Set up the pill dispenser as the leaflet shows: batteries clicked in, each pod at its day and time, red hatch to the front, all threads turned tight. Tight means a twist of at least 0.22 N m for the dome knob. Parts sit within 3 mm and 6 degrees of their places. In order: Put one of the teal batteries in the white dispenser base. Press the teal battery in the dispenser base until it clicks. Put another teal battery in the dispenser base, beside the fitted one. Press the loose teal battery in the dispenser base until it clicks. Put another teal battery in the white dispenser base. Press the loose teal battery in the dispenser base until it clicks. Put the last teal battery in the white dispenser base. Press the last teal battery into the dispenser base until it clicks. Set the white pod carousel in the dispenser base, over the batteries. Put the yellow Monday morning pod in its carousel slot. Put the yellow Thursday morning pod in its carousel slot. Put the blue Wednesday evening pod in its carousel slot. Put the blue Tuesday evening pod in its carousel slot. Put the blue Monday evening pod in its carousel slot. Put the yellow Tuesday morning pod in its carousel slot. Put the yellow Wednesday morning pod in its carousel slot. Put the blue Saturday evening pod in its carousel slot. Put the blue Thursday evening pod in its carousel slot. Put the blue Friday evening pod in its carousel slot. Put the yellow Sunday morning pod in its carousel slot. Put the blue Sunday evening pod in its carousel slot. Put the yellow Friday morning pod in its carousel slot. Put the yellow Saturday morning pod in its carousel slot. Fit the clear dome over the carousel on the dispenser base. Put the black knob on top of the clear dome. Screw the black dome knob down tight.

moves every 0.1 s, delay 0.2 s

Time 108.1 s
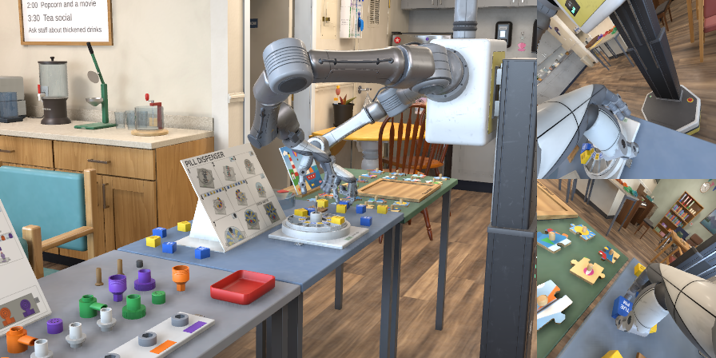C511 R571646860500600500592500461018t515526634i516572635m507547576r489543568e615550854 L532602711500600500407500463053t513484634i525414636m507414636r489414631e510514630

R501483499t500511498i501489498m500500497r500500497
R500473496500498500500t500511497m500500497r500501497
R498465489499495500500t500511497i502489497m500500497r500501497
R494462474499488500500t500511498m500500497r500501497
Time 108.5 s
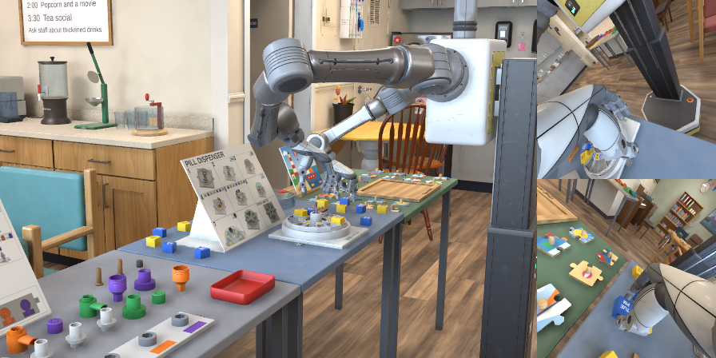C511 R572641859500600500592500461017t515526634i516573635m507548573r489543565e616548856 L532602711500600500407500463053t513484634i525414636m507414636r489414631e510514630

R489465458500481500500t500510498m500500497r500501498
R486475446500476500500t500511498m500501497e476485493
R484485440500473499500t500511498r500502499e465491485
R484494438500472499500t500512498e461500479
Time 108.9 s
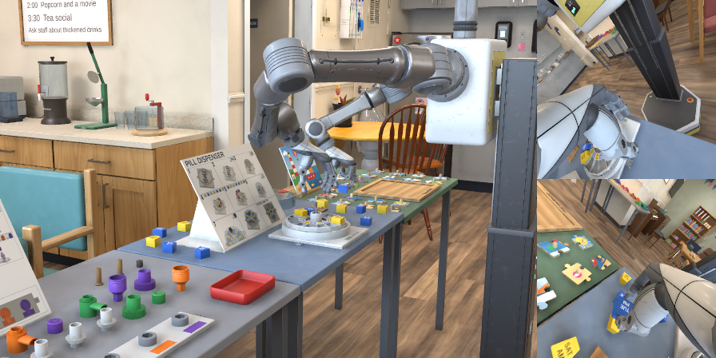C511 R567626843499600500599501487018t515526634i517572635m507548569r489545561e613536858 L532602711500600500407500463053t513484634i525414636m507414636r489414631e510514630

R484498438499472499500t500512498
R484499439499473499500t500512498
R484499440500473500500t500511497
R485499439500472500500t500511497
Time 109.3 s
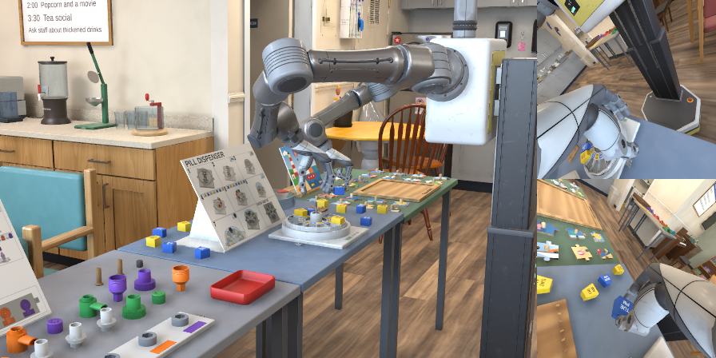C511 R561624820500600500597500523018t515526634i517572635m507549568r489547560e602536851 L532603711500600500407500463053t513484634i525414636m507414636r489414631e510514630

R485500440499473500500t500511497e454495457
R486503443499475500500t500511498e457494455
R487506450500477500500t500511498
R492507465500484500500t500511498
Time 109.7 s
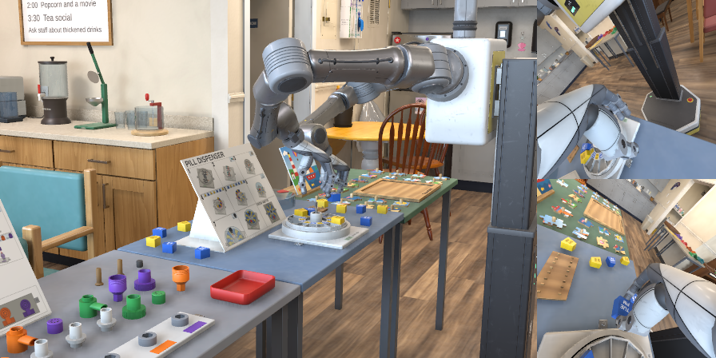C511 R553625792500600500578500563018t515526634i517572635m507549568r489547560e579536831 L532603711500600500407500463053t513484634i525414636m507414636r489414631e510514630

R497507482500491500500t501512498
R500504494t501512498i501490498
R501501499499499501500t501512498
Rt501511497
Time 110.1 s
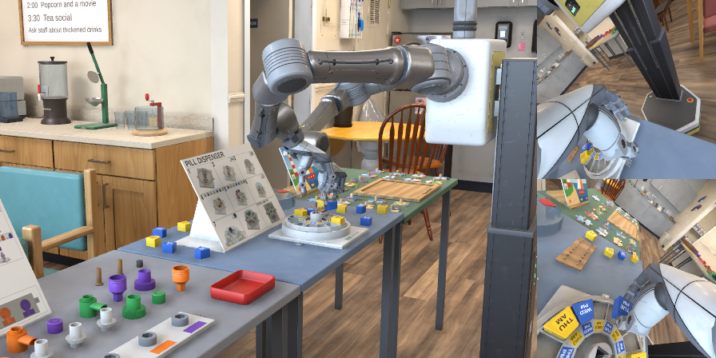C511 R550628782501600501566499575018t515526634i517572635m507549568r489547560e573538822 L532602711500600500407500463053t513484634i525414636m507414636r489414631e510514630

Rt500511497i501489497
Rt500510497
Rt500510498
Rt500511498
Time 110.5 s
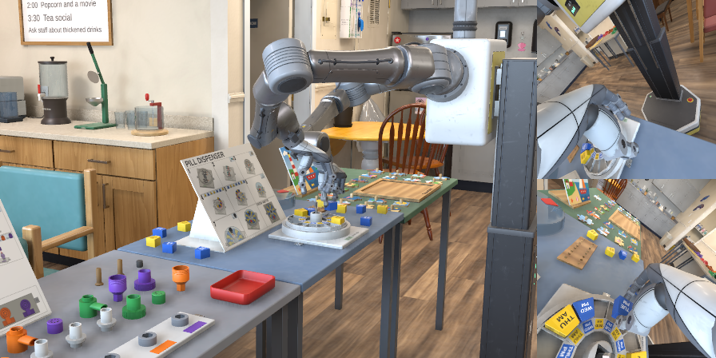C511 R550628782500600500566500575018t515527634i517573635m507549568r489547560e573538822 L532602711500600500407500463053t513484634i525414636m507414636r489414631e510514630

Rt500511498
Rt500511498
Rt500511498
Rt500511498
Rt500511498
Rt500512498
R502499502t500512498
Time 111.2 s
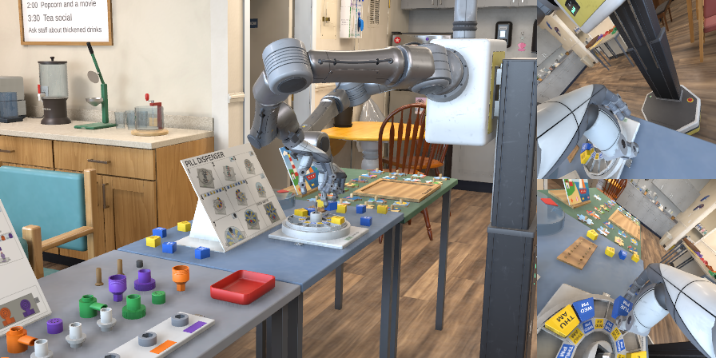C511 R550628782500600500566500575018t515526634i516572635m507549568r489547560e573538822 L532602711500600500407500463053t513484634i525414636m507414636r489414631e510514630

Rt500511498
Rt500511497
Rt500511497
Rt500511497
R501500500500501500500t500511498
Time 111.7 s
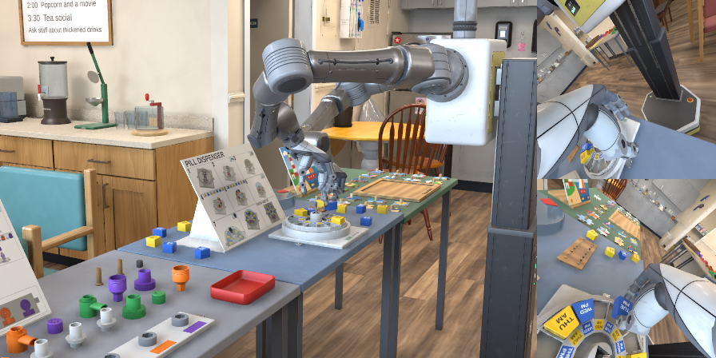C511 R550628782500600500566500575018t515526634i516572635m507549568r489547560e573538823 L532602711500600500407500463053t513484634i525414636m507414636r489414631e510514630

R501502500500502500500t500511498
R501505500500502501500t500511498
R501509500500502501500t500512498
R501512501t500512498
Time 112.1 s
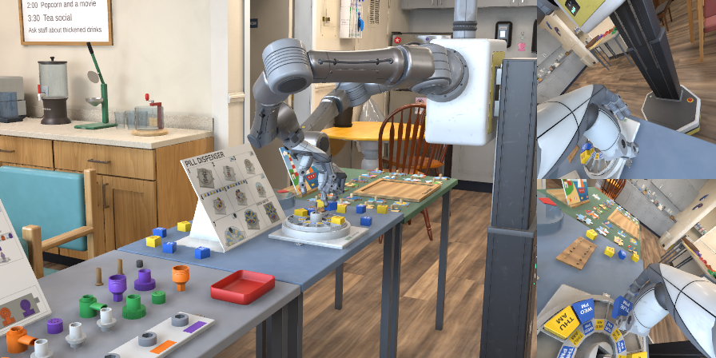C511 R550629782500600500567500574018t515526634i516572635m507549568r489547560e573538822 L532602711500600500407500463053t513484634i525414636m507414636r489414631e510514630

R502512501t500511498
R502509500t500511497
R501506500t500511497
R501504501t500511497
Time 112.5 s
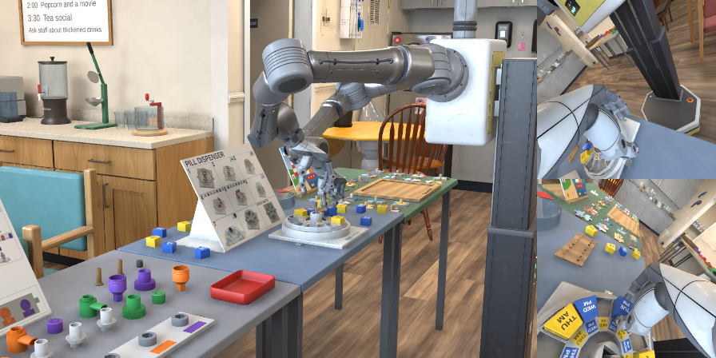C511 R550633782500600500569500573018t515526634i516572635m507549568r489547560e573541821 L532602711500600500407500463053t513484634i525414636m507414636r489414631e510514630

Rt500511498
Rt500511498
Rt500511498
Rt500512498
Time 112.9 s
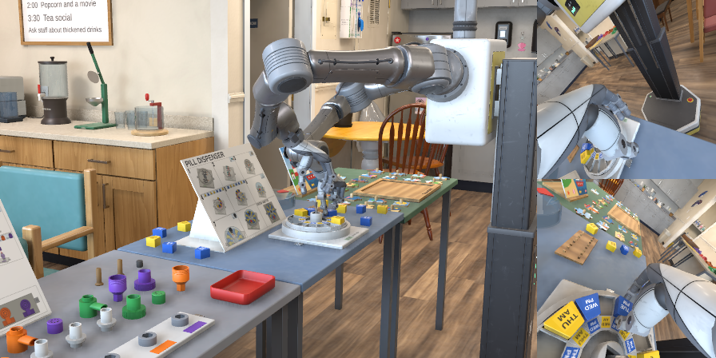C511 R550636782500600500569500573018t515526634i516572635m507549568r489547560e573543821 L532602711500600500407500463053t513484634i525414636m507414636r489414631e510514630

Rt500512498
Rt500511498
Rt500511497
Rt500511497
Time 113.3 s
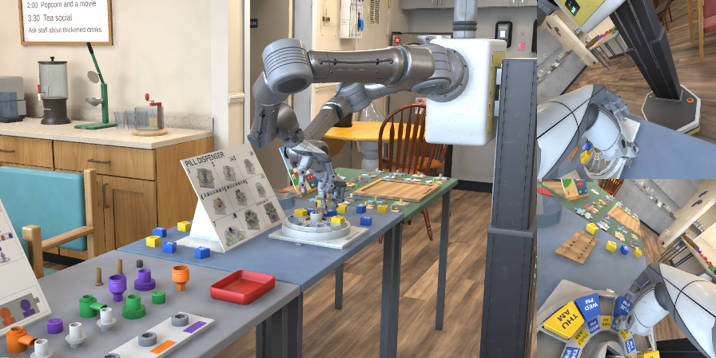C511 R550635782500600500568500573018t515526634i516572635m507549568r489547560e573543821 L532602711500600500407500463053t513484634i525414636m507414636r489414631e510514630

R501499500t500506499i501495499
R501499500500501500500t500500501i500500501
Rt500499500i500501500
R502499500500500499500
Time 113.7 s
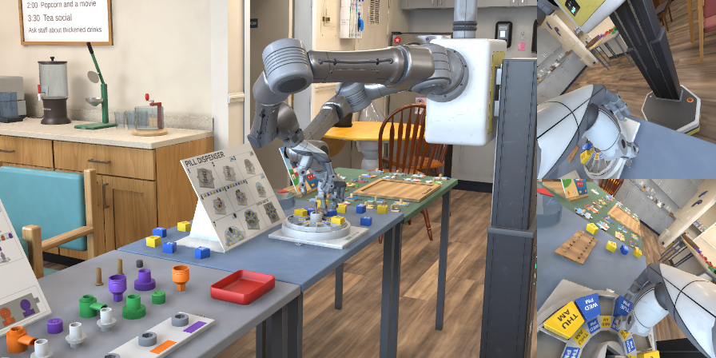C511 R550635782500600500569500573019t514525634i517573635m507549568r489547560e573543821 L532602711500600500407500463053t513484634i525414636m507414636r489414631e510514630

Rt500499499i500501499
R501499500t500499500
R501495501t499495500i500505500m500500501
R501490501t499493500i500509500m500499506r500498505
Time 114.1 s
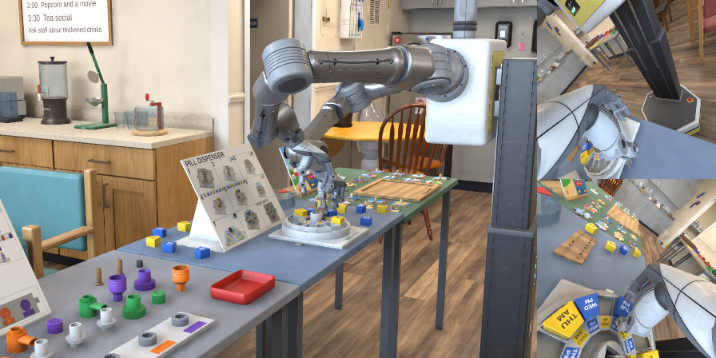C511 R550635782501600500569499573021t514524634i516574635m507549568r489547560e573543821 L532602711500600500407500463053t513484634i525414636m507414636r489414631e510514630

R502480502t499492500i500510500m500498508r500497507
R504470505500502501500t499495500i500507500m500498508r500497507
R508460517500507501500m499500506r500499506e505467520
R514455532500513500500m499500504e514458532
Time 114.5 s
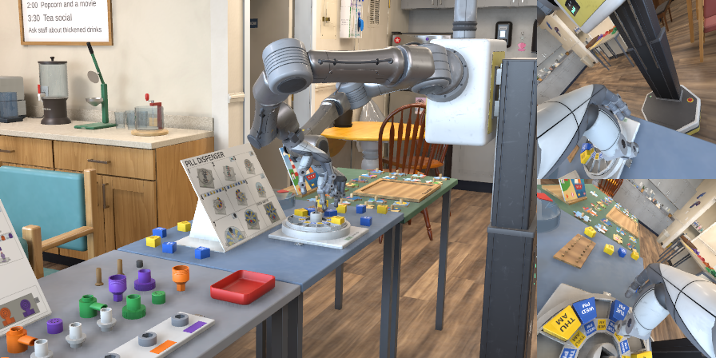C511 R550627783500600500570500572033t513516634i516584635m507547575r489544567e574538824 L532603711500600500407500463053t513484634i525414636m507414636r489414631e510514630

R519453545500519499500i500501500m500501503r500500503
R522455553500522499500
R523462555500522499500
R522473552500522499500
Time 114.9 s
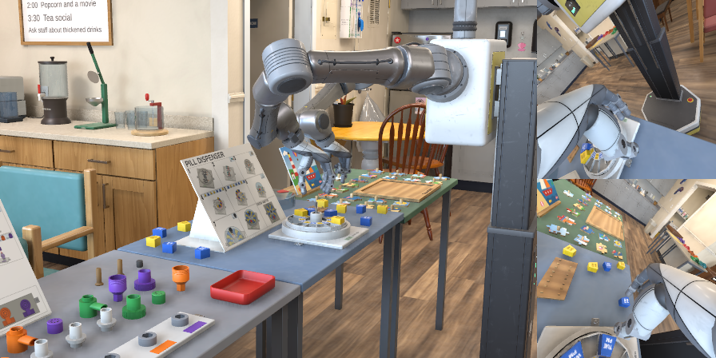C511 R556611797499600500583500556035t513515634i516586635m507547579r489543571e580525835 L532603711500600500407500463053t513484634i525414636m507414636r489414631e510514630

R517486540500518499500
R511498525500511499500
R506503512500505499500
hold
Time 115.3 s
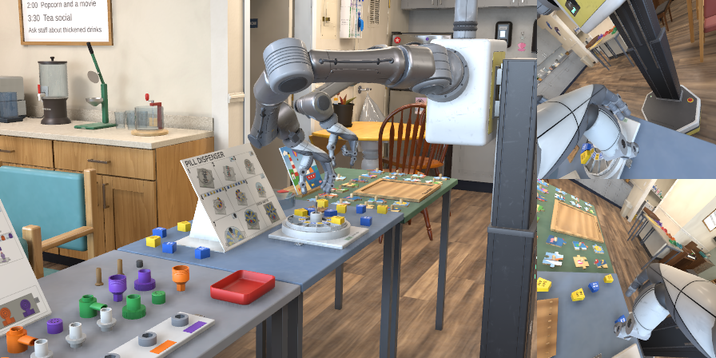C511 R564601817500600500595500530035t513515634i516586635m507547580r489543571e599516853 L532602711500600500407500463053t513484634i525414636m507414636r489414631e510514630

hold
R501499500
hold
B501501497
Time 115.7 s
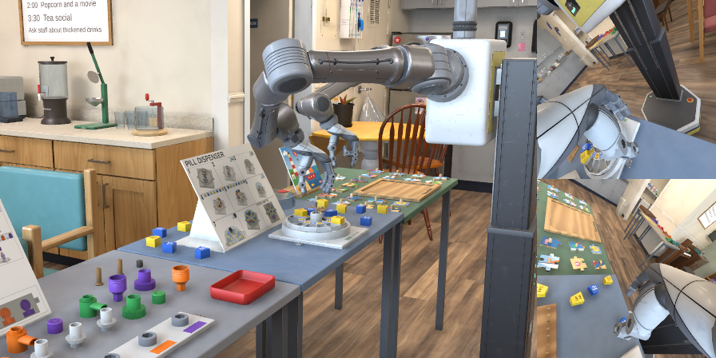C511 R564602818500600500596500529035t513515634i516586635m507547580r489543571e600517853 L532602711500600500407500463053t513484634i525414636m507414636r489414631e510514630

B503504489
B506509477
B509514464
B513518453
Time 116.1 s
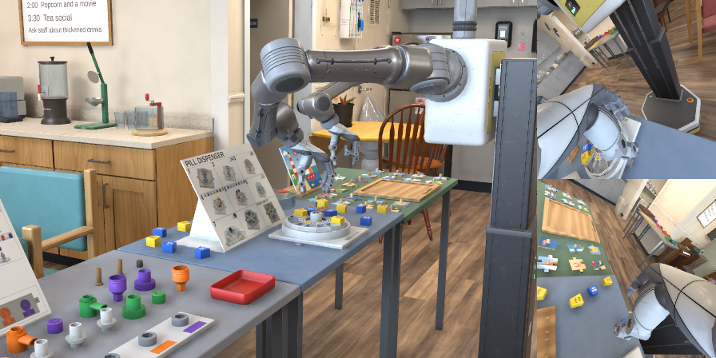C511 R567602820500600500597500525035t513515634i516586635m507547580r489543571e603517853 L531602714500600500406500466053t513484634i525414636m507414636r489414631e505514634

B516522444
B518525436
B520527428
B522528423
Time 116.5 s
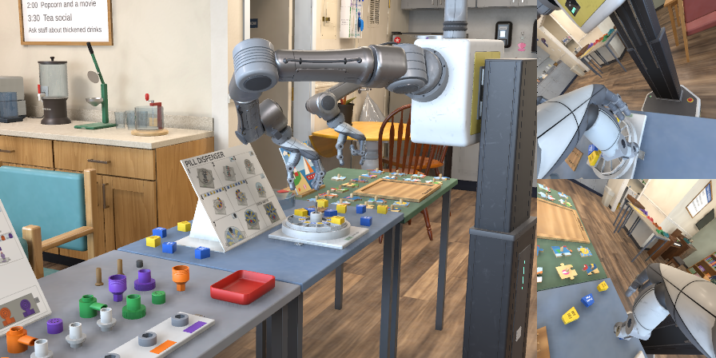C511 R573602825500600500599500512035t513515634i516586635m507547580r489543571e612517854 L524602726500600500402500479053t513484634i525414636m507414636r489414631e491514646

B522529422
B522529422
B521528424
B520527428
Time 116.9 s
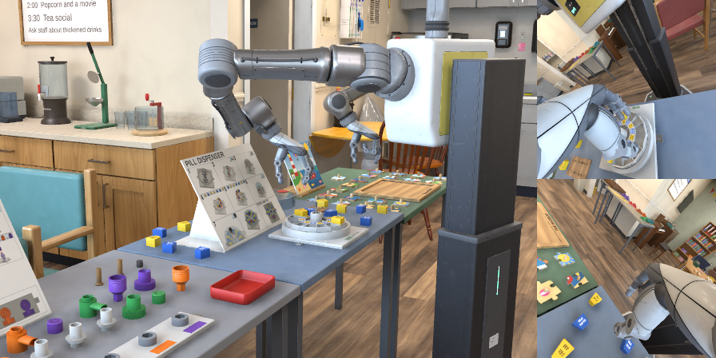C511 R589602833500600500599500487035t513515634i516586635m507547580r489543571e636517850 L516603749500600500400500505053t513484634i525414636m507414636r489414631e462514685

B518525434
B516522442
B513518452
B510514463
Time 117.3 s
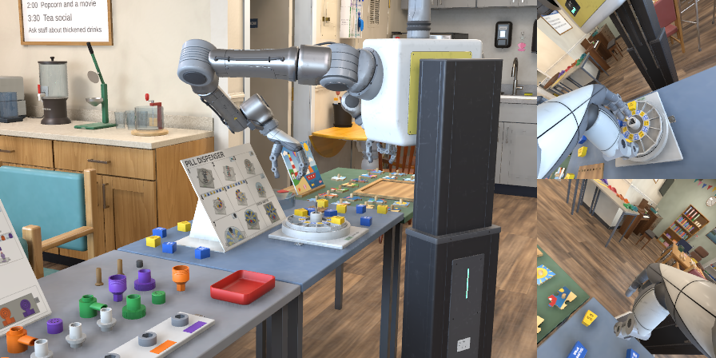C511 R601602836500600500595500469035t513515634i516586635m507547580r489543571e649516845 L514603767500600500403500523053t513484634i525414636m507414636r489414631e451514709

B507509475
B504504487
hold
hold
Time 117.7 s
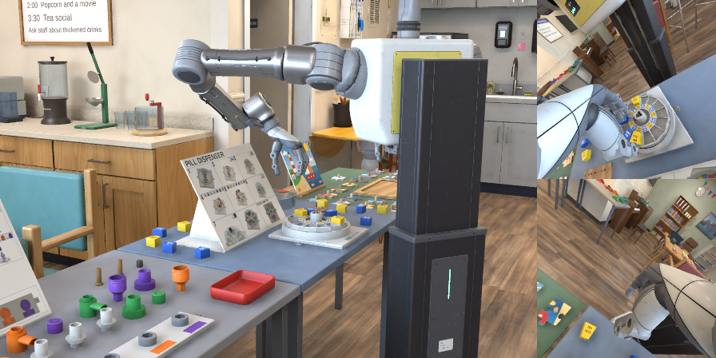C511 R608602837500600500592500460035t513515634i516586635m507547580r489543571e658516841 L515603776500600500405500532053t513484634i525414636m507414636r489414631e445514728

hold
hold
hold
Lt500502500i500498500m500502499
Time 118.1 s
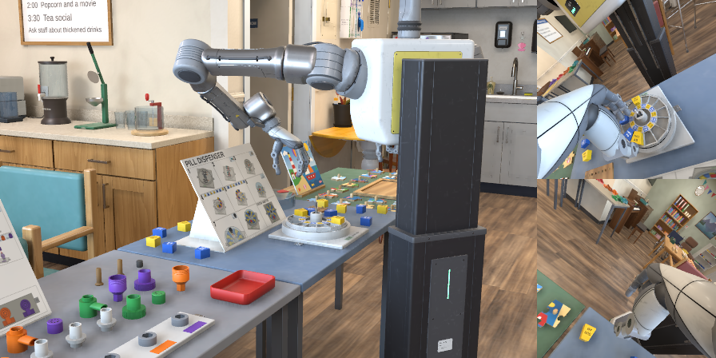C511 R609602837500600500592500460035t513515634i516586635m507547580r489543571e658516841 L515602777500600500405500532053t513484634i525414636m507414636r489414631e445514729

Lt499508501i498490501m499517491r499510497
Lt497517501i494484501m499529475r499532481
Lt497520500i494479499m500534459r500541460
Lt497518498i494485498m501521456r501529451
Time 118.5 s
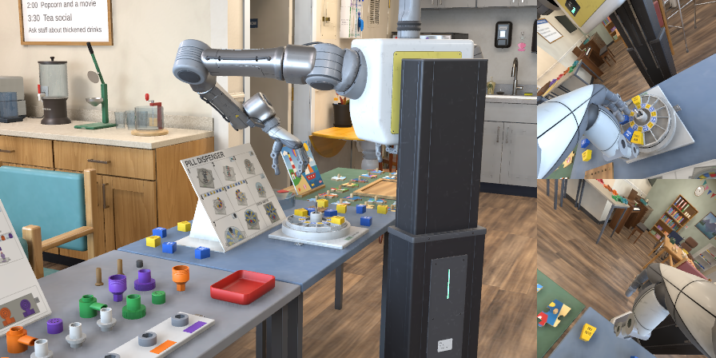C511 R609602837500600500592500460035t513515634i516586635m507547580r489543571e658516841 L515602777500600500405500532058t512492635i523404637m506432625r488427626e445514729

Li498490498m500509475r502512460
Li498496499m501503490
Lm500500495r500500492
Lt500499500i499501500
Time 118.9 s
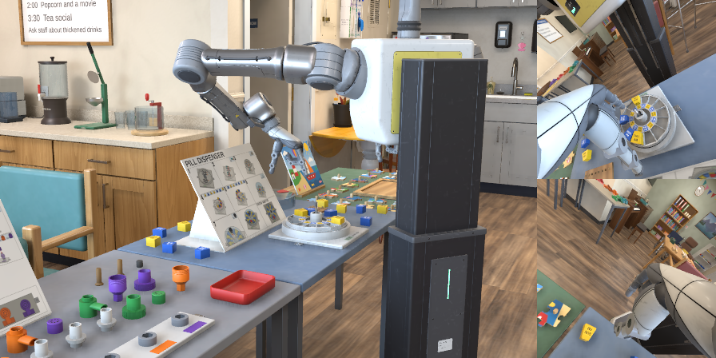C511 R609602837500600500592500460035t513515634i516586635m507547580r489543571e658516841 L515602777500600500405500532072t509509633i518388635m506453585r489457576e445514729

L497493496t501495500i500504501
L491485493t501492501i499507501
L477473484500499500500t502490500i500509500
L460462473500498500500t502490500i500510500
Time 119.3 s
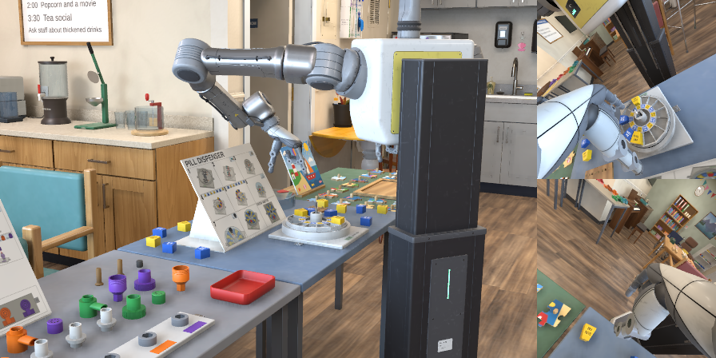C511 R609602837500600500592500460035t513515634i516586635m507547580r489543571e658516841 L513600776500600500405500532066t510505634i517392635m506453580r489456572e444512727

L449455466500498500500t502490500i500510500
L445454463499498500500t502490500i500510500
L443460463499498500500t501494500i500511500
L443469463499498500500t501496500i500505500
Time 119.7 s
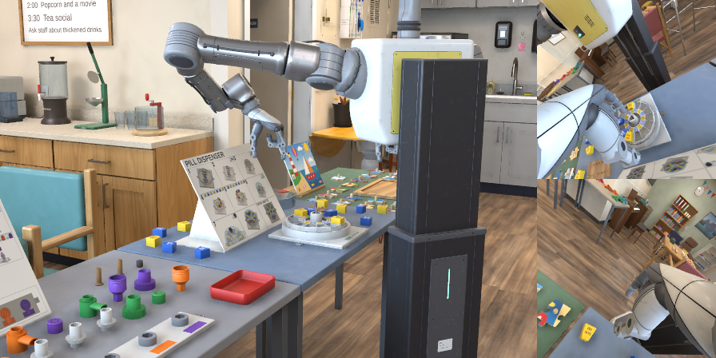C511 R608602837500600500592500460035t513515634i516586635m507547580r489543571e658516841 L493582763500600501404500529047t512492634i516405635m506453580r489456572e442500700

L443481463498498501500t501496500i500505500
L443492463498498501500
L443498463499498501500t500498500i500504500
L443499462499498501500t500502500i500501500
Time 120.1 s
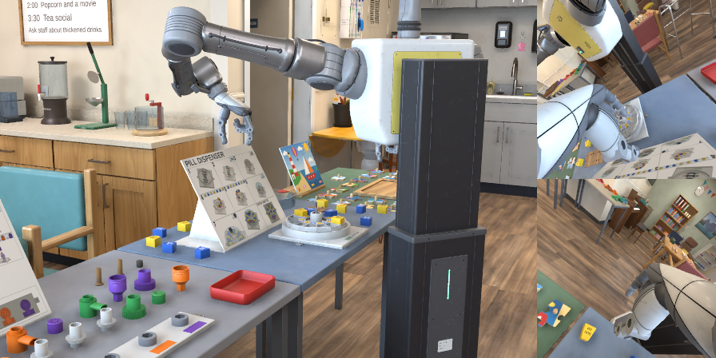C511 R609602837500600500592500460035t513515634i516586635m507547580r489543571e658517841 L471573749500600501404500527039t512487634i516412635m506453580r489456572e445494683

L443502462499498501500t500499500
L443506462499498501500t500494500i500507500m500500499r500500499
L445514464t500501500i500499500m500501500
L448524466499498502500t500499500
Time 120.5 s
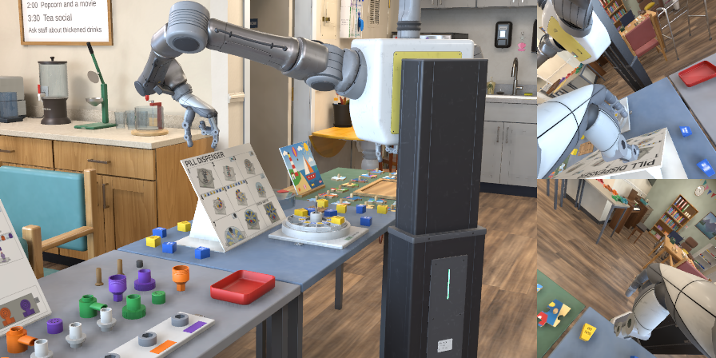C511 R608602837500600500592500460035t513515634i516586635m507547580r489543571e658517841 L444574732501600501403501523036t513486634i516415635m506453580r489456572e449492670

L459535473t500501500m500500501
L475543482r500500501e490514519
L489550491
L497553498
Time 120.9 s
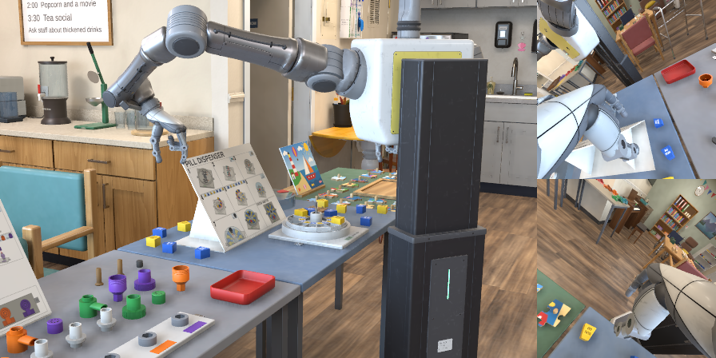C511 R608602837500600500592500460035t513515634i516586635m507547580r489543571e658517841 L426588721501600501402501521036t513485634i516413635m506453581r489456571e447496673

L501556499
L501558499500500501500
L501556499
L502554499
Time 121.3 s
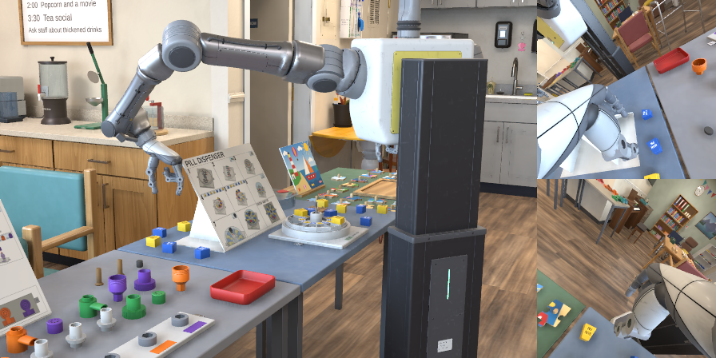C511 R609602837500600500592500460035t513515634i516586635m507547580r489543571e658516841 L425612720501600500402501521036t513485634i516413635m506453581r489456572e443506683

L503548500
L503541501e497530519
L503530502e499523515
L503519502e500515510
